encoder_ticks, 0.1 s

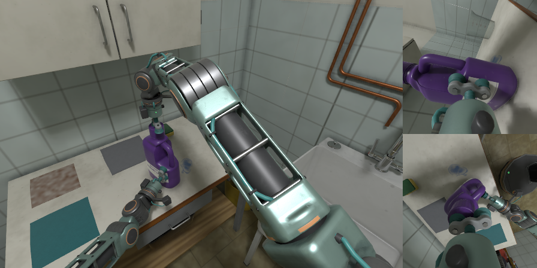R joints 120 -1 -23 50 -50 -64 -43, 695 -279 286, 0 -1 -100, -98 20 -1, 0. L joints 58 -10 83 45 -21 -5 -22, 645 -257 100, 53 -85 -1, 1 2 -100, 0. Torso joints 758. Camera 118 -51 713, 64 -48 -60, -60 -80 0
3417,2038,1789,2613,1484,1318,1560,0,2711,1938,2992,2564,1806,1989,1798,0,758

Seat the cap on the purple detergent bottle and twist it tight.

3429,2044,1858,2632,1614,1280,1750,0,2711,1936,2992,2559,1806,1985,1798,0,758
